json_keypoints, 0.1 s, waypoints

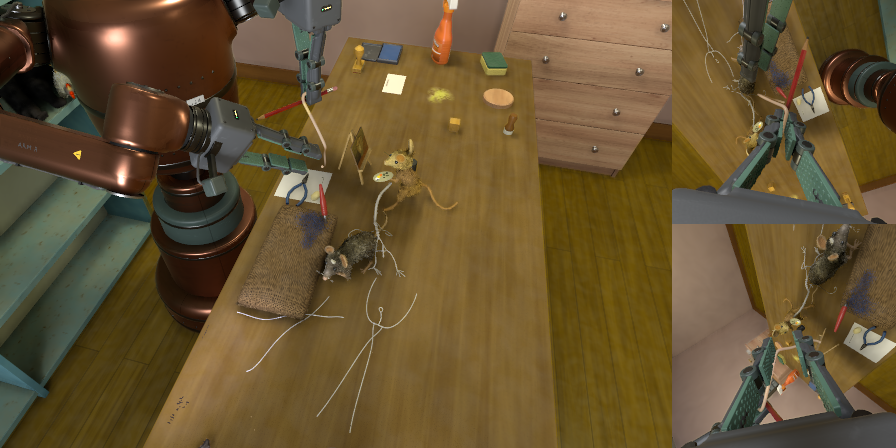R 650 162 275, -1 82 -57, -24 -55 -80, 30. L 578 212 350, 0 0 -100, -98 -18 0, 5. Camera 1191 -36 764, -59 29 -75, 43 90 1
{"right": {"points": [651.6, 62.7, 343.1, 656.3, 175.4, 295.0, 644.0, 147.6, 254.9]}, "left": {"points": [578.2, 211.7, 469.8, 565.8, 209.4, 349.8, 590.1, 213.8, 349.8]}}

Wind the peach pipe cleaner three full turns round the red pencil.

{"right": {"points": [613.5, 59.3, 309.2, 629.5, 175.1, 272.0, 628.3, 150.2, 228.2]}, "left": {"points": [578.3, 211.6, 469.6, 568.1, 209.8, 349.7, 588.1, 213.4, 349.6]}}
